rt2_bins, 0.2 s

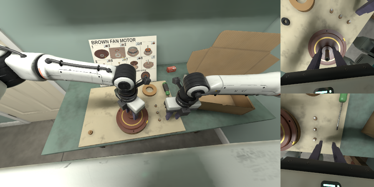R 318 -192 54, 0 0 -100, 0 -100 0, 40. L 344 18 79, 0 0 -100, -77 -64 0, 44. Base. Camera 143 -7 531, 59 -5 -81, -9 -100 0

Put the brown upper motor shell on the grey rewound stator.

0 128 128 128 128 128 128 204 128 128 128 128 128 128 135 128 128 128
